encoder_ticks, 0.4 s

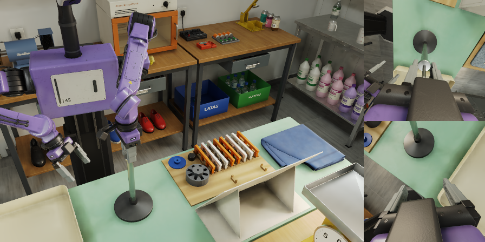R joints 125 46 45 140 50 41 -136, 391 -61 130, 35 44 -83, 78 -62 -1, 94. L joints 150 2 23 89 8 -76 147, 523 114 271, 0 0 -100, 98 18 0, 33. Torso joints 825. Base. Camera 1311 -13 1006, -74 29 -60, 34 94 3
3465,2573,2562,3642,2618,2513,502,94,3757,2065,2307,3060,2139,1182,3719,33,825,0,0,2048

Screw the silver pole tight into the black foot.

3464,2571,2562,3641,2618,2513,503,94,3727,2122,2366,3059,2055,1162,3511,30,825,0,0,2048
